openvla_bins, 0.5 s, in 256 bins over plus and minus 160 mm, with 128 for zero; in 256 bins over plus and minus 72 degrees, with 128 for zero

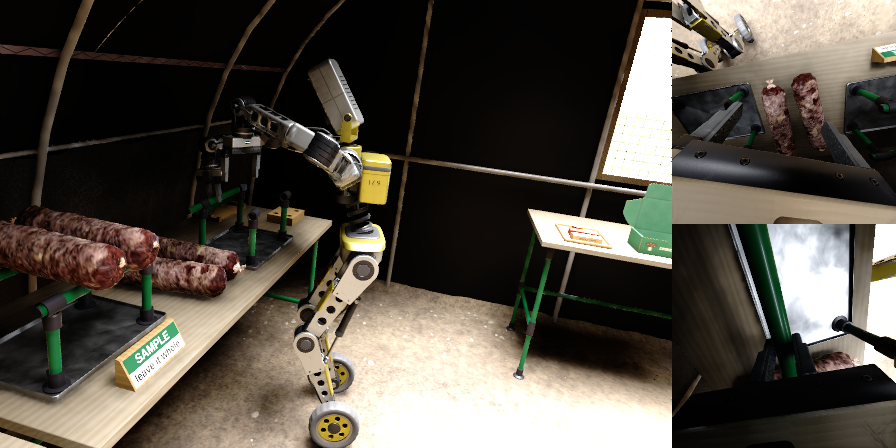R -468 -96 1892, 6 96 26, 96 1 -27, 24. L -296 -150 1516, -11 95 30, -63 17 -76, 110. Base. Camera 732, 11 -95 -30

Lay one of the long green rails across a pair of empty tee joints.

130 126 134 128 128 128 34 128 128 128 128 128 128 255 128 128 128
